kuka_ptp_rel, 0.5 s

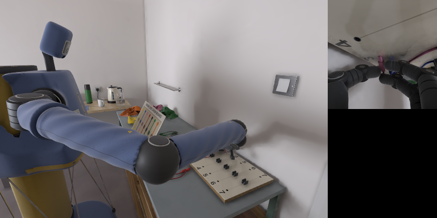R joints 83 37 -90 73 -43 25 -30, 1008 -85 41, 20 74 -64, -96 27 0, 0, tips 0 -14 159, 15 13 160, -15 4 159. Torso joints 560. Base. Camera 519 -889 566, 13 95 -29, 99 -14 -1

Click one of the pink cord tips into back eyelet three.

PTP_REL {A1 0.06, A2 0.50, A3 -0.03, A4 -0.05, A5 -0.18, A6 0.44, A7 -0.38}
GRIP(0.0)
